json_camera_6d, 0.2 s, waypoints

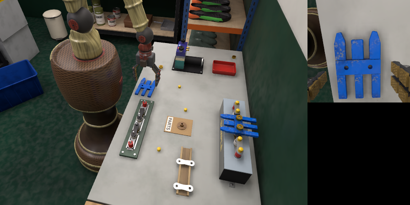R -42 -122 1194, 0 71 71, 96 20 -20, 112. Base. Camera 1623, 0 -70 -72
{"arm": {"position": [-0.042, -0.122, 1.194], "rotation": [0.278, -0.680, 0.678, 0.961, 0.195, -0.197], "gripper": 0.112}, "base": [0.000, 0.000, 0.000]}

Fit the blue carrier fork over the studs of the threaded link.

{"arm": {"position": [-0.042, -0.122, 1.197], "rotation": [0.278, -0.687, 0.672, 0.961, 0.195, -0.198], "gripper": 0.112}, "base": [0.000, 0.000, 0.000]}
